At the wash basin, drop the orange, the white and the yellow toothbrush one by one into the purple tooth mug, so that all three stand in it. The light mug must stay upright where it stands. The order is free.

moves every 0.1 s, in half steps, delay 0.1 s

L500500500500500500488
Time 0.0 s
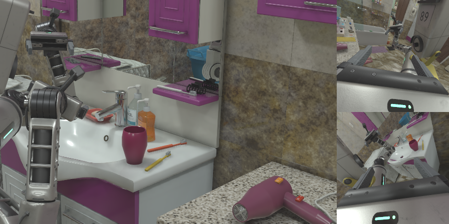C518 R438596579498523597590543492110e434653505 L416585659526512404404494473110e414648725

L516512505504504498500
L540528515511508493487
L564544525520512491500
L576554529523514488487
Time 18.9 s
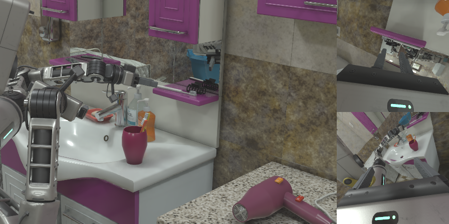C518 R438596579498523597590543492110e434653505 L493627736589529534462509592039e373628733

L546502516494464510505
L538502514494464510500
L530502511494464510504
L524502510493462508500
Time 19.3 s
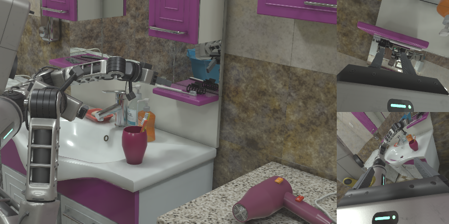C518 R438596579498523597590543492110e434653505 L502627740575538555438509578048e394628733

L522504511493462508504
L518504509494464506500
L516504508494464506500
L513504506494462506500
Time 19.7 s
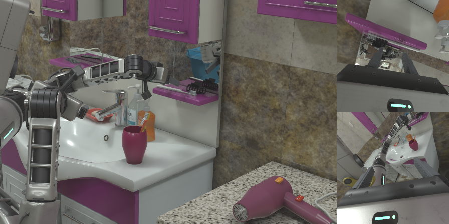C518 R438596579498523597590543492110e434653505 L507628742555545570419509558052e412628729

L511502504494462506500
L508504502492464505500e554480465
L505506503492464505500e547470465
L503504502492464505500e547466461
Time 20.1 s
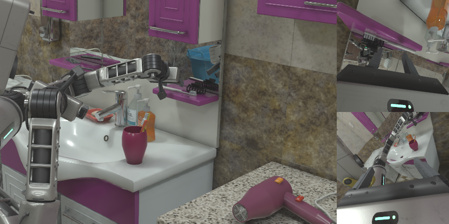C518 R438596579498523597590543492110e434653505 L509629743532551580406508533052e425626721

L504504500492464505500e545466457
L503504499493464503500e548464452
L502504501495464504500
L500504500494466506500e548470440
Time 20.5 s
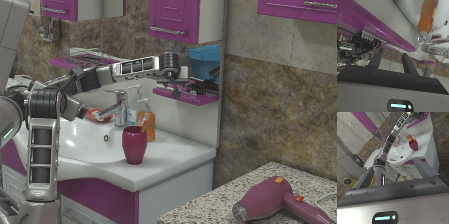C518 R438596579498523597590543492110e434653505 L510630743508555583400506506052e436618712

L501504498492468505500
L498500499495472501500
L498504499496480502500
hold
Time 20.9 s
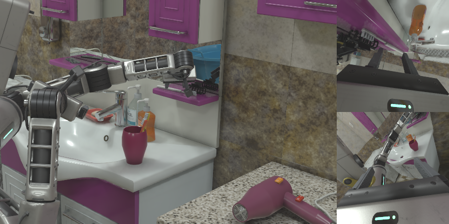C518 R438596579498523597590543492110e434653505 L510630742488559580401503483052e445614698

L500500500500498500500
hold
hold
hold
L496506519
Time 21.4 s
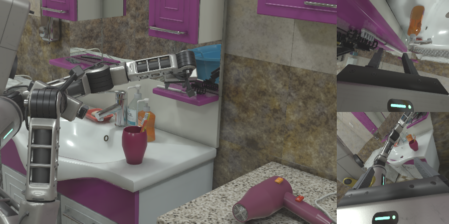C518 R438596579498523597590543492110e434653505 L510630742486559579402502481052e447613695

L493512535
L492516540
L494516529498500499500
L496514519
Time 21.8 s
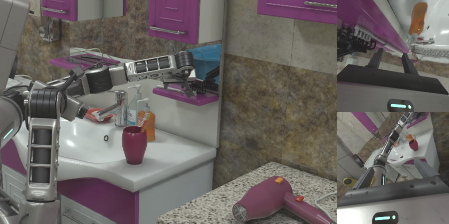C518 R438596579498523597590543492110e434653505 L509632748486559579402502481052e446615697

L498512511
L500508504
hold
hold
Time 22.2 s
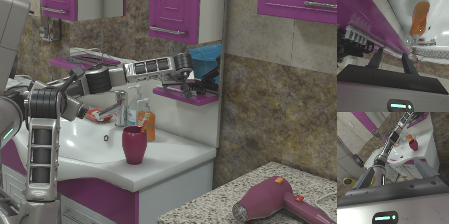C518 R438596579498523597590543492110e434653505 L508635751486560579402503481052e445616699

L500500500500500500460
L500500500500500500460
L500500500500500500460
L500506500499500502491
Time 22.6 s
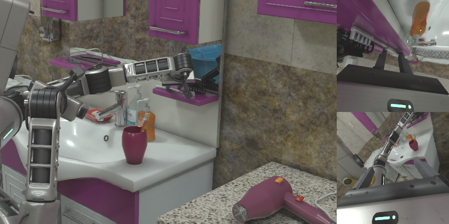C518 R438596579498523597590543492110e434653505 L508635751486560579402503481032e445615699

L502510504499500502494
L503510502499500502494
L503510502499500502494
hold
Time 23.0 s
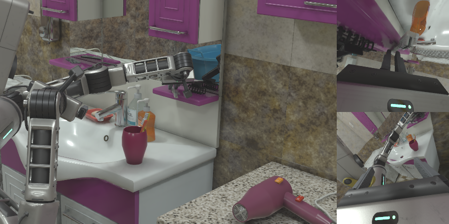C518 R438596578498523597590543492110e434653505 L508634751486559579402503481011e445615699

hold
hold
hold
L503510502498500499511
L503508502
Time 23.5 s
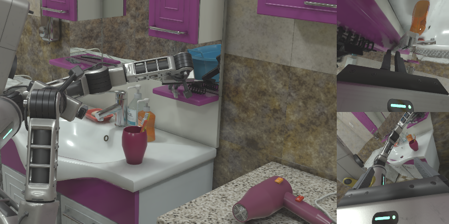C518 R438596578498523597590543492110e434653505 L508634751486559579402502481011e446615698

hold
L498496499
hold
L500502500
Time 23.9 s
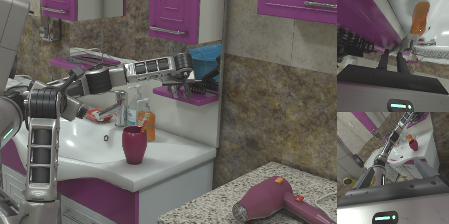C518 R438596579498523597590543492110e434653505 L508635751486560579402503481022e446616698

L500502500
L500502500
hold
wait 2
L500500500500500500477
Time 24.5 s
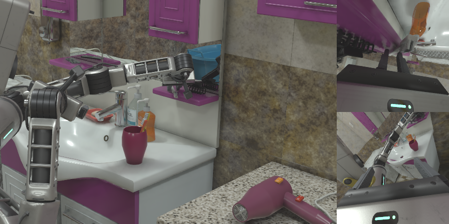C518 R438596579498523597590543492110e434653505 L508635751486560579402503481022e445616699

hold
hold
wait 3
L487480476495502501500e484480518
L472464453490502501500e466466533
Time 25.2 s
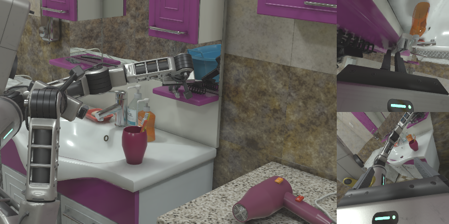C518 R438596579498523597590543492110e434653505 L508635751486560579402503481011e445616699

L454464442484502500500e456470546
L444474438478504498500e447468550
L440484433472504497500e439448543
L435496426466502494500e436442536
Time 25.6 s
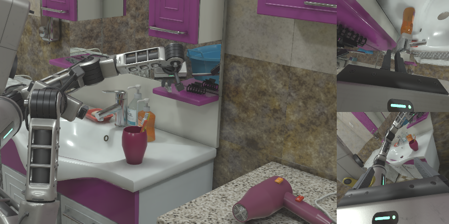C518 R438596579498523597590543492110e434653505 L500628739489568572401501484011e437609708

L436506420463500492500e435456533
L443512421461500491500e443476533
L449512425460500490500e449490530
L457512432461500488500e452498529
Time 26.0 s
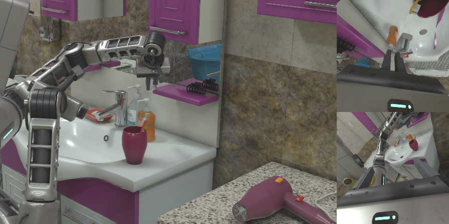C518 R438596579498523597590543492110e434653505 L487629723495584554401504485011e423600715

L464514439462500486500e459510529
L471516443462500486500e464520529
L474516450462500486500
L479516454464500486500
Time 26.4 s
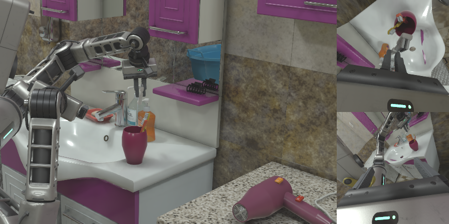C518 R438596579498523597590543492110e434653505 L479632710504596529402509484011e414602722

L482514456465500484500
L484514457464502486500
L484514460464502486500
L487514464464500486500
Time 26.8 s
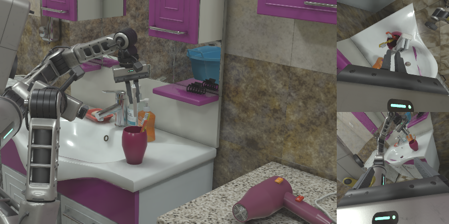C518 R438596579498523597590543492110e434653505 L475635700515599503403515481011e407609727

L490512470469500486500
L493510477477500488500
L495506485485500493500
L498502492492500498500
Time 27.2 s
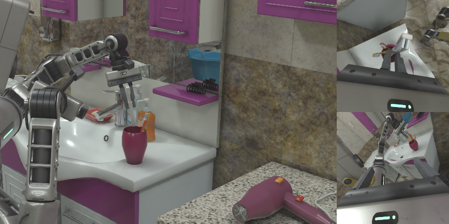C518 R438596579498523597590543492110e434653505 L473638694525595481405520478011e400617731

hold
hold
hold
L503524514
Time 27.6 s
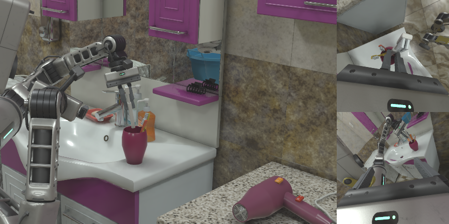C518 R438596579498523597590543492110e434653505 L472638693526594478405521477011e399618732

L506548525
L507564530
L507566530
L507564527
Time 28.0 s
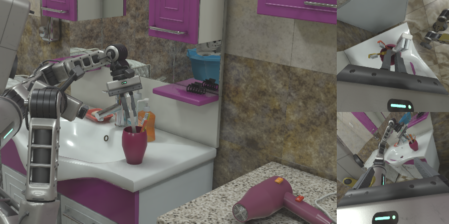C518 R438596579498523597590543492110e434653505 L474648698526594478405521477011e397622732

L506556525
L505542519
L502530513501500498515
L500514507
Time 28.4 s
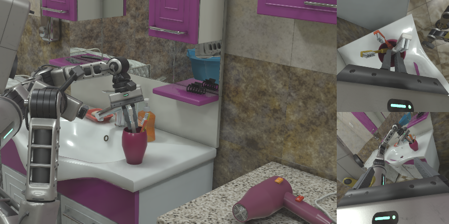C518 R438596579498523597590543492110e434653505 L475659702526594478405521477011e394626733

hold
hold
hold
hold
L495476504
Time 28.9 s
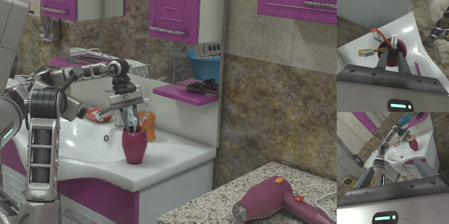C518 R438596579498523597590543492110e434653505 L475660703526594478405521477026e393627733

L487452511500500500511
L471436520
L461432530499500502533
L460442532
